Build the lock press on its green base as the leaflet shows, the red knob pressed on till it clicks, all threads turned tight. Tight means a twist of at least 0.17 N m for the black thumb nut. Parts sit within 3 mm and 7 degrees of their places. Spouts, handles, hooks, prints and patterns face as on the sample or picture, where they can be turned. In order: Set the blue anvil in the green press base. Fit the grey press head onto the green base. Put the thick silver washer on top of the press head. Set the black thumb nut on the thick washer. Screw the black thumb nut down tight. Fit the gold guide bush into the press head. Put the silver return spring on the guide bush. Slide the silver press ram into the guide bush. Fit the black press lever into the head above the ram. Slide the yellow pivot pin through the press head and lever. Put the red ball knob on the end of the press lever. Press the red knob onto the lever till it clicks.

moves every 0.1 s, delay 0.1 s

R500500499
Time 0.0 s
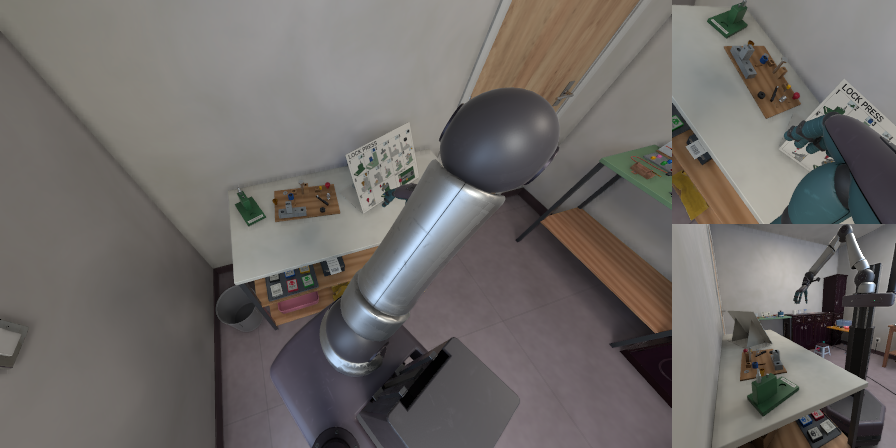C554 R552653372500600500437500577096t515488623i521606624m504606625r487607622l472604602e540538301

hold
Ri501500500r500489501l500498501
Ri502500500m501500500r500458494l502476507
Rm502500500r502436467l506446496
R499499500m502500500r503448447l507438468
Ri501500500r502475456l504462454
Rl502488462
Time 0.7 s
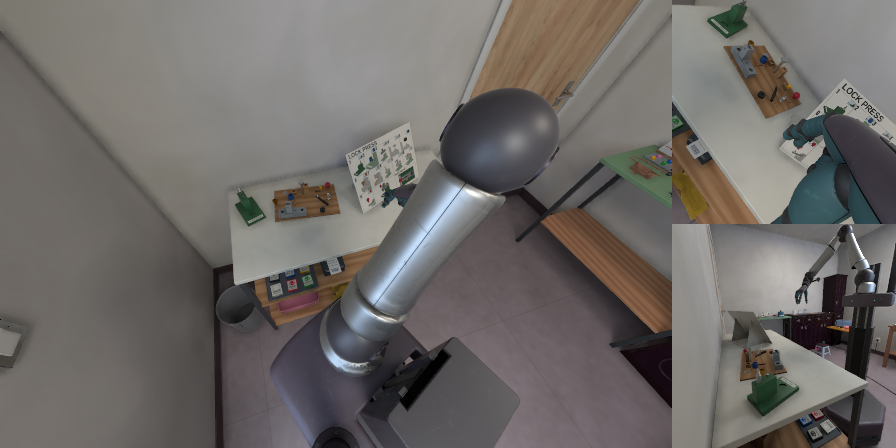C554 R552653372500600500437500577096t515488623i523606624m506606625r489543592l477551598e540538301

Rl500500484
Rr500501495l501500494
Rl500500498 B504502495
B513506483
B525511466
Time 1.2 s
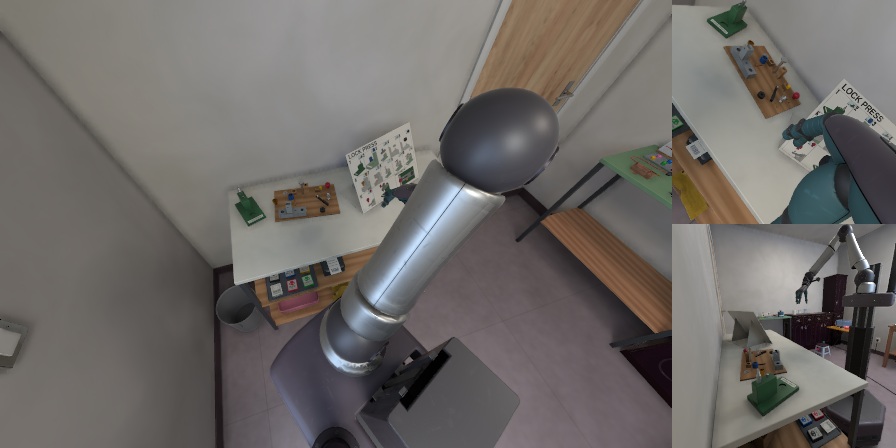C554 R551653372500600500437500577096t515488623i524605624m506606625r490540567l479539560e539538301

B538516451
B547520440
B553523432
B554523429
B553521431
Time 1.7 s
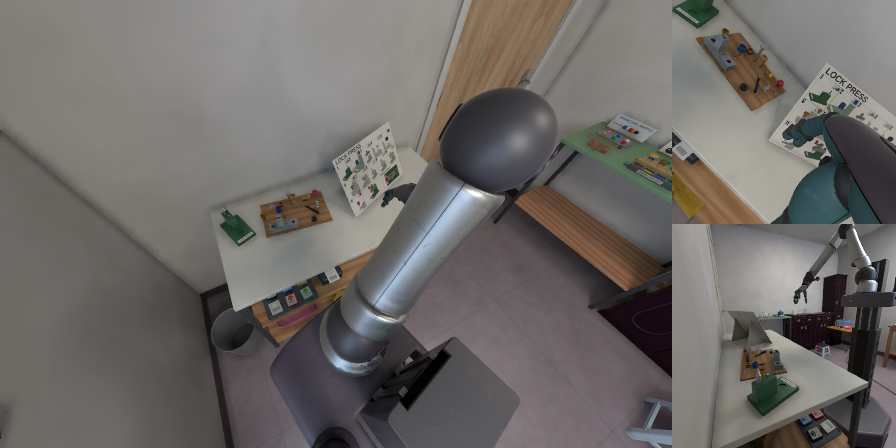C554 R551653372500600500437500577096t515488623i524605624m506606625r490540566l478539560e538538302

B547519438
B539516449
B528512463
B515506480
hold
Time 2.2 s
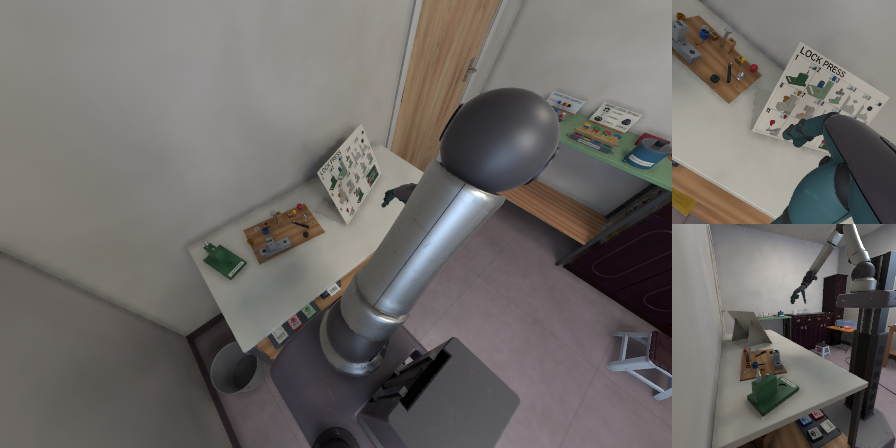C554 R552653372500600500437500577096t515488623i524605624m506606625r490540566l478539560e541538301

hold
hold
R499500500
hold
hold
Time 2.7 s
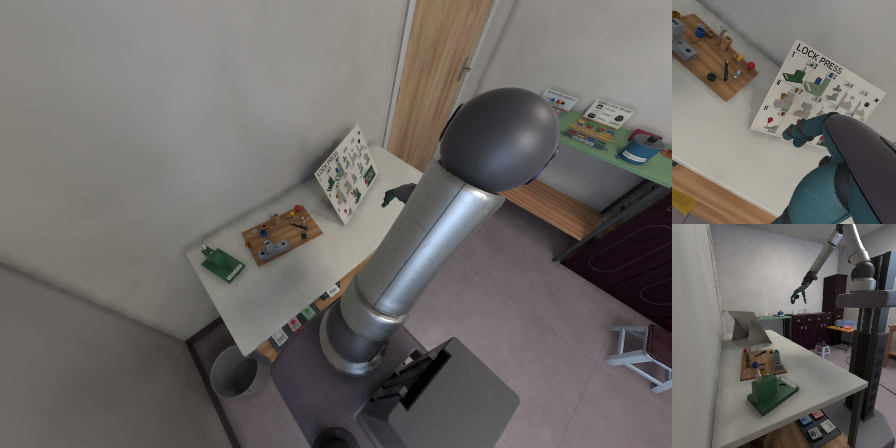C554 R551653372500600500437500577096t515488623i524605624m506606625r490540566l478539560e539538301

hold
hold
R500501499
R499506499e500507500
R499514499e500515500
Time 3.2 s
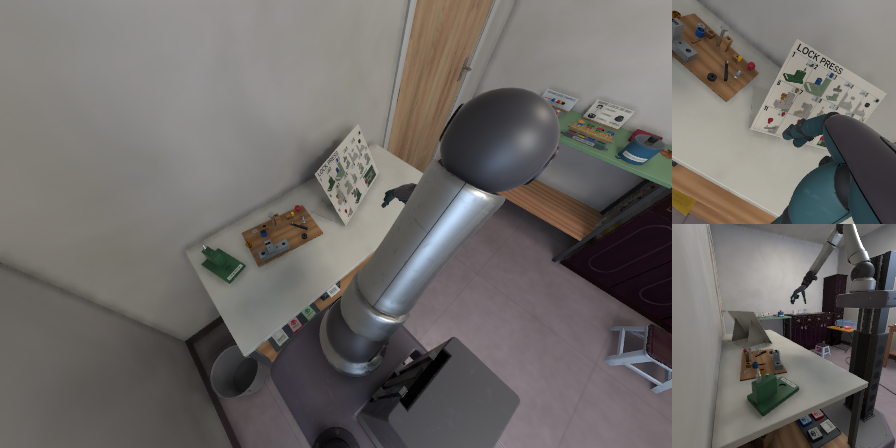C554 R552653372500600500437500577096t515488623i524605624m506606625r490540566l478539560e540538301

R499523500e501523501
R500529500e503527502
R500531500e503528502
R500528499e501527501
R499527499e500526500
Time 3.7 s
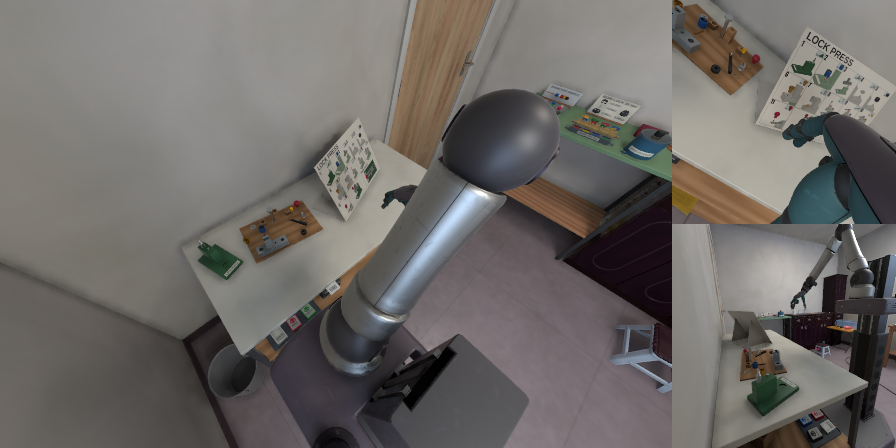C554 R552655372500600500437500577096t515488623i524605624m506606625r490540566l478539560e541539302

R499525499e499526500
R499526499e500526500
R500525500e500526500
R500525500e500526500
R500524500e499526499
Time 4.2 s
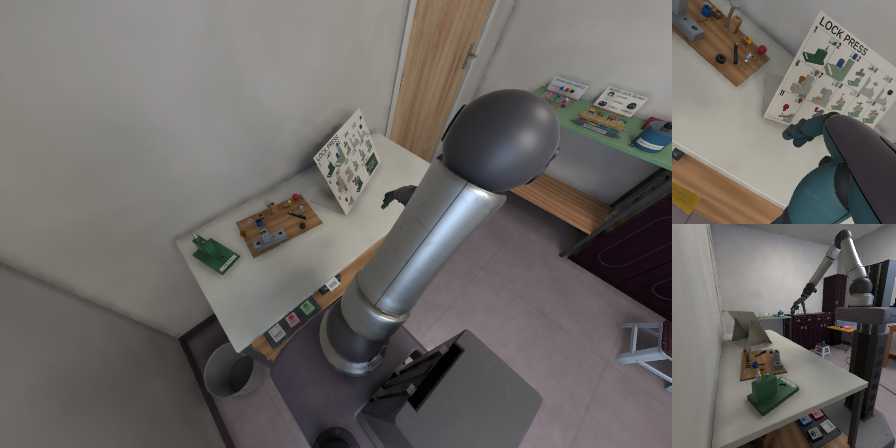C554 R552655372500600500437500577096t515488623i524605624m506606625r490540566l478539560e541539302

R500521499e497525498
R499515499e496519497
hold
hold
R500500499
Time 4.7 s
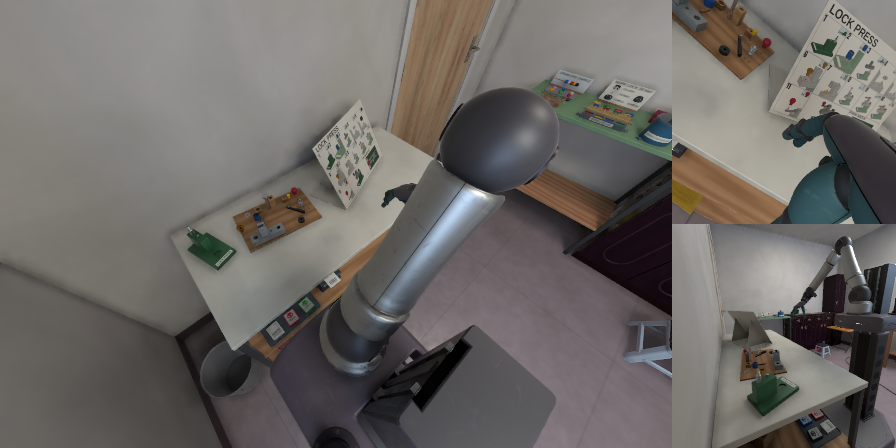C554 R552653372500600500437500577096t515488623i524605624m506606625r490540566l478539560e540538301

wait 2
R492499502500498500500t500509501i500488501m500491500
R482498504500496500500t500512501i500485501m500488500
R465500509500493500500t500513501i500487500m500488500
R452503512500490500500t500512500i500489500m500488500
R441507515500488500500t500513500i500488500m500488500
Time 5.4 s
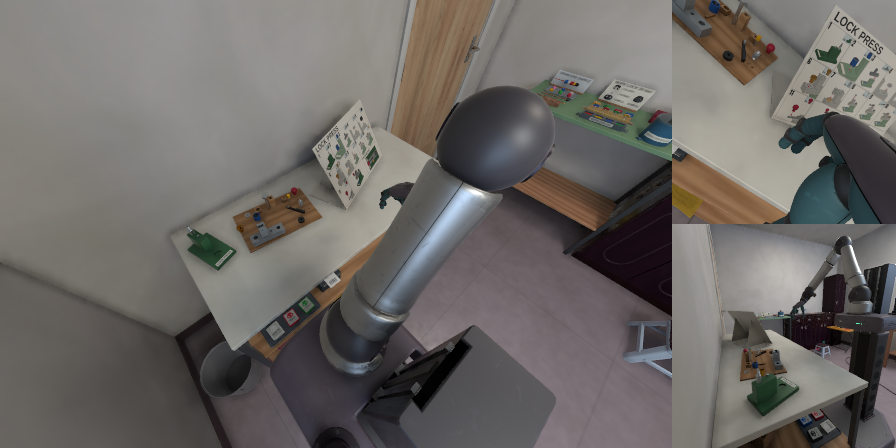C554 R547653374500600500434500575079t515499624i524591625m506595625r490540566l478539560e538538302

R436509515500487500500t500512500i500488500m500488500
R434510516500486500500t500512500i500489500m500488500
R434511516500486500500t500509500i500495500m500490500
R435511516501486500500t500503500i500497500m500495500
R435512516501486500500t500502500i500499500m500497500
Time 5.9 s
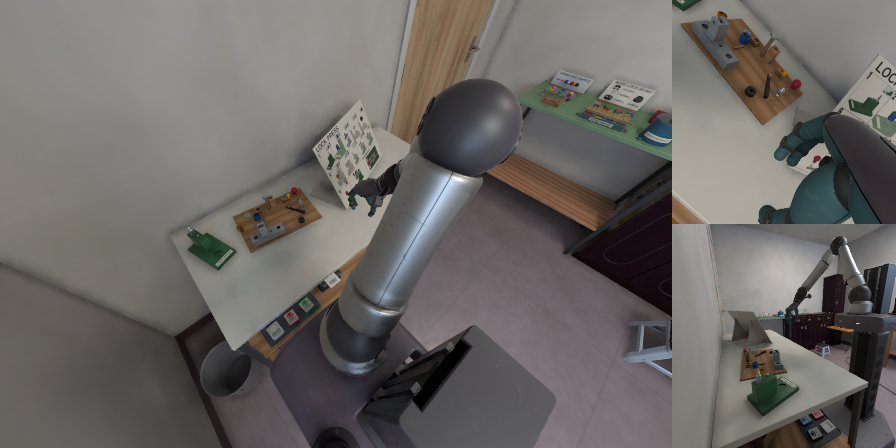C554 R520657381500600499420501560044t515517624i524575625m506577625r490540566l478539560e535540309

R435512516501486500500t500501500i500497500
R435513516500486500500t501511498i500493499m500494498r500501498l501501498
R435513516500486501500t500504500i500498500m500498500r500500499l501500500
R435513516500486501500t500499500i500502500m500501500
R435513516500486501500t499496501r500500501l500500501
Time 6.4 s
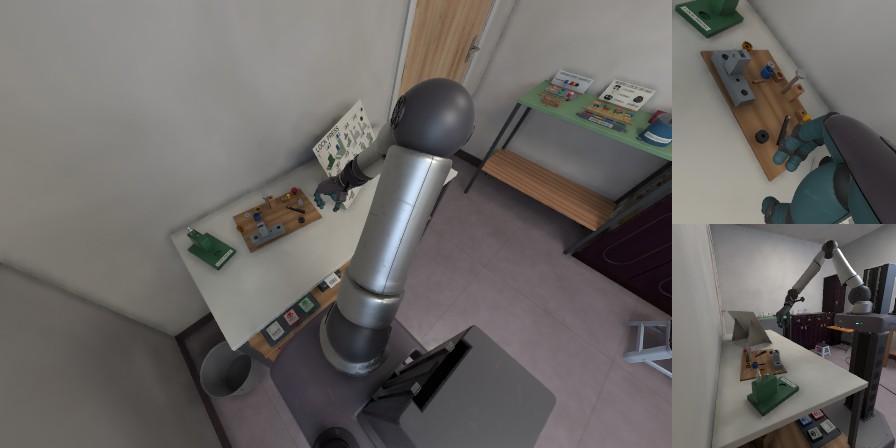C554 R489663389500600499408501540032t516524624i524570625m506572625r490540565l479539559e529547326

R436513516501487500500
R436513516501487500500t500499500
R436514515501487500500
R436514515501486500500
R436515515500486501500
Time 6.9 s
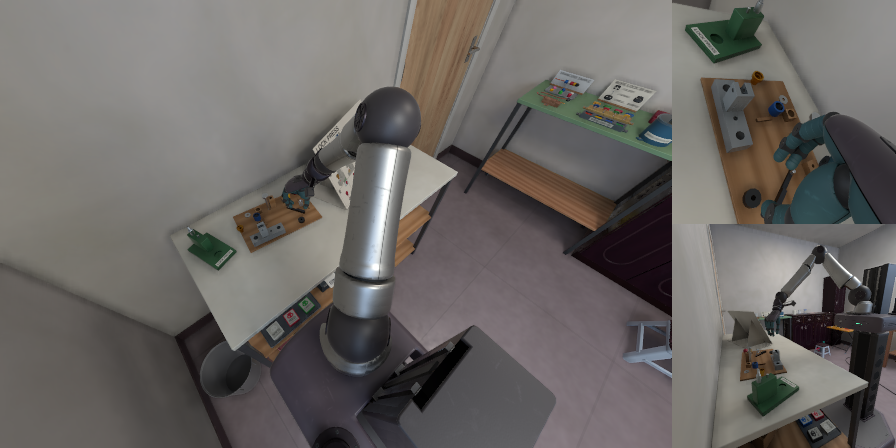C554 R461669397501600500402501521039t515520624i524574625m506574625r490540566l479539560e516557340

R436515516500486501500
R437516515500487500500
R440516514501488500500
R446516513501489500500e459536517
R458515510501491501500e467531513
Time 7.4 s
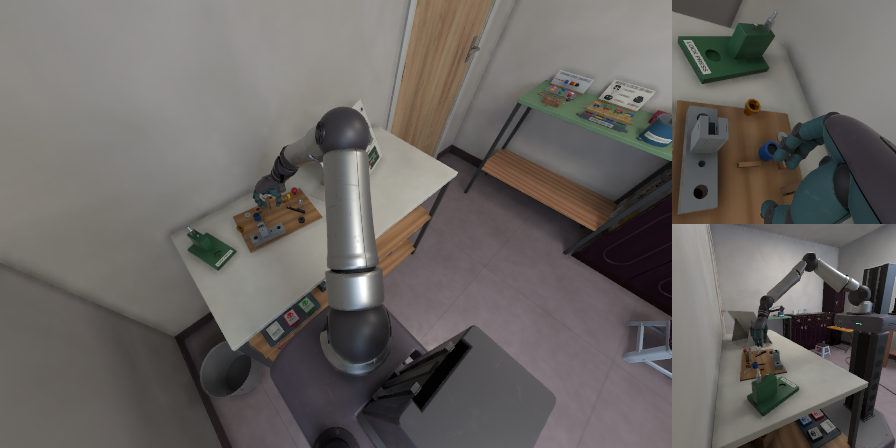C554 R434676404501600499400501501039t515520624i524574625m506574625r490540566l479539560e499572351

R471512507501494501500e476525509
R485507503
R495503501500499500500
hold
hold
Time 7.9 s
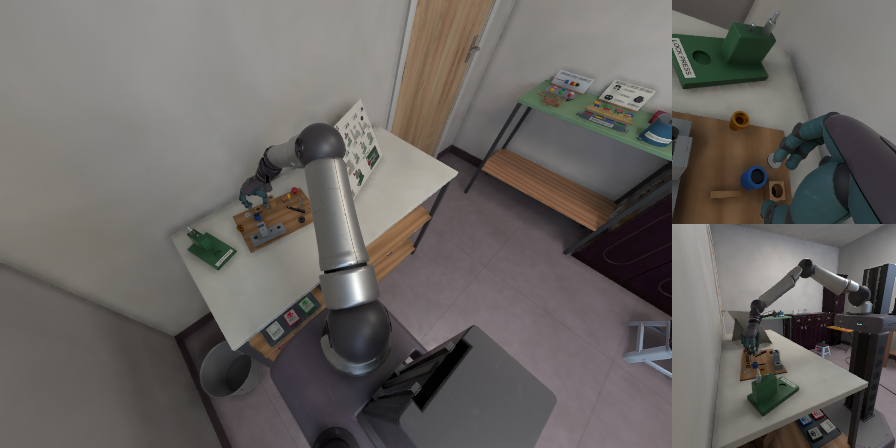C554 R424680407500600500400500494039t515520624i524574625m506574625r490540566l479539560e493578353

hold
hold
hold
R501499498
R501498498
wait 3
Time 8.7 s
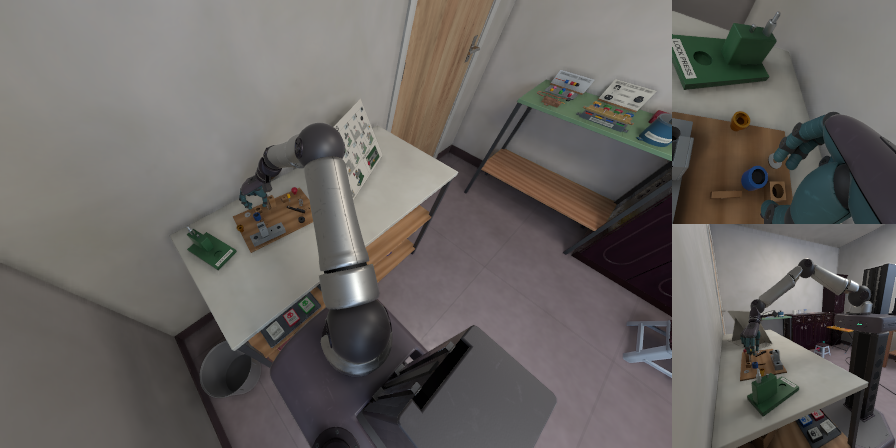C554 R424680407500600500400500494039t515520624i524574625m506574625r490540566l479539560e493577353

R498505499500498500500i500501500
R496512499500497500500
R493521498500495500500
R491526498501494500500t500499500
R491527497501494501500
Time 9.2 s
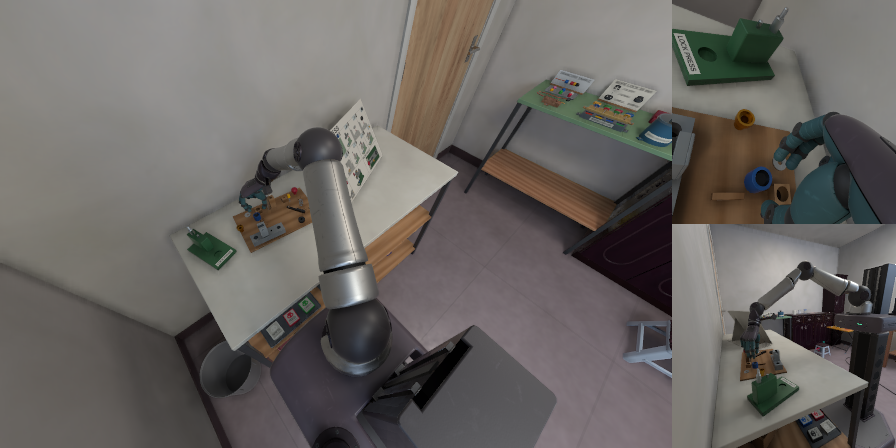C554 R423685407500600500401500489040t515520624i524574625m506574625r490540566l479539560e492581355

R493526498
R496522498500497500500
R498518499
R500511499500499500500
hold
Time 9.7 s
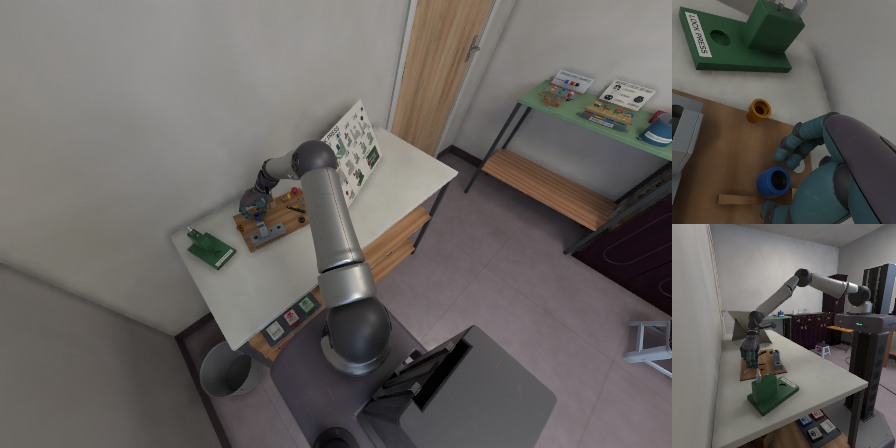C554 R420695406500600500401500484040t515519624i524575625m506574625r490540566l479539560e489591358

hold
hold
hold
Rt500505500i500495500m500495500
hold
Ri500495500
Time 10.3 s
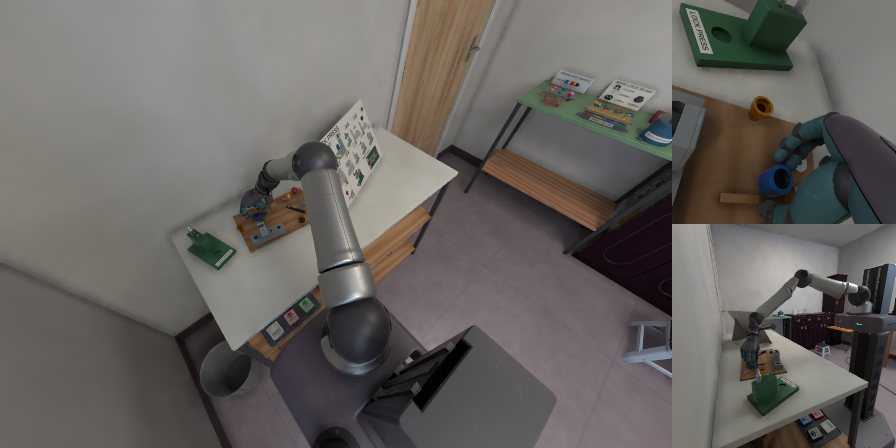C554 R420696406500600500401500484033t515522624i524571625m506571625r490540566l479539560e489591358

Rt500504500i500495500m500495500
Rt500503500i500495500
Rt500504500m500496500
Rm500499500
Rt501514496i499493498m500494498r500500498l500500498
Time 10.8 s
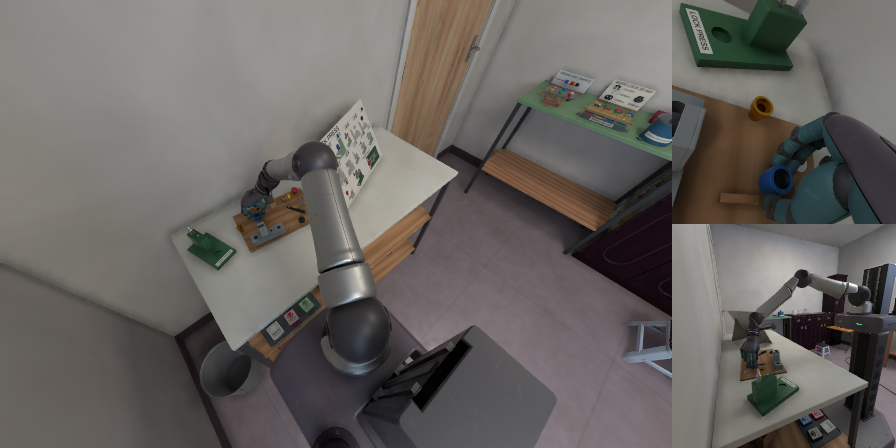C554 R420696406500600500401500484025t515526624i524566626m506565625r490540566l479539560e489591358

Rt502519494i499490497m500492497r500500497
Rt501511497i499493498m500495498l501500497
R500499499t501511497i499491497m500495498r500500497
Ri498491498r500500497l501501498
R500497499t501510498i499492498m500496499l501500498
